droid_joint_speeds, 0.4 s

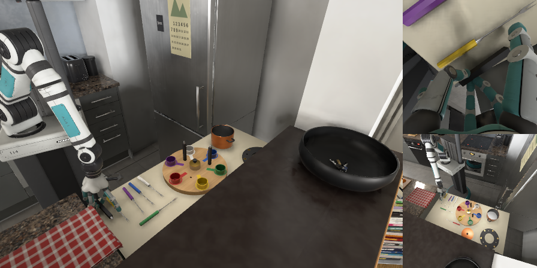R joints -36 34 128 -29 19 130, 408 204 39, 11 -12 -99, 39 -91 15, 10, tips 0 -12 145, 100 -32 139, 7 12 145, -6 12 146, -101 -33 139. Torso joints 722. Base. Camera 1165 297 809, -73 40 -55, 47 88 0

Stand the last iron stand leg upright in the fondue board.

[-0.09, -0.28, -0.22, 1.08, 0.37, -0.17, 1.00, 0.000, 0.000, 0.000, -0.018, 0.006, 0.009, 0.002, 0.000, -0.002, -0.002, -0.003, 0.000, 0.000, 0.000, 0.000, 0.000, 0.000, 0.000, 0.000]
